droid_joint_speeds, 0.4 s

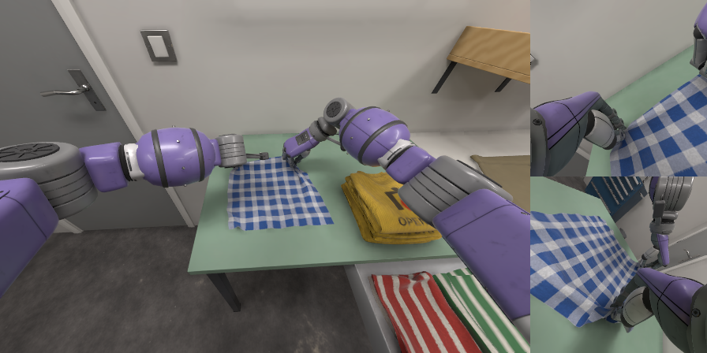R joints 100 21 -60 48 94 -72 -94, 668 -101 839, 34 2 -94, -22 97 -6, 0, tips 15 40 124, 22 52 126, 3 49 126, -13 47 121. L joints 109 28 -97 88 28 -69 89, 664 93 837, 23 4 -97, -95 -19 -23, 0, tips 17 -46 122, 23 -54 126, 6 -49 124, -13 -47 122. Torso joints 369. Base. Head 0 45. Camera 186 0 1251, 71 0 -71, 0 -100 0

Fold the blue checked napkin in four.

[0.00, 0.00, 0.00, -0.01, 0.00, 0.00, -0.01, 1.00, 0.000, 0.000, 0.000, 0.000, 0.000, 0.000, 0.000, 0.000, 0.000, 0.000, 0.000, 0.000, 0.00, 0.00, 0.00, -0.01, 0.00, 0.00, -0.01, 1.00, 0.000, 0.000, 0.000, 0.000, 0.000, 0.000, 0.000, 0.000, 0.000, 0.000, 0.000, 0.000, 0.000, 0.000, 0.000, 0.000, 0.00, 0.00]
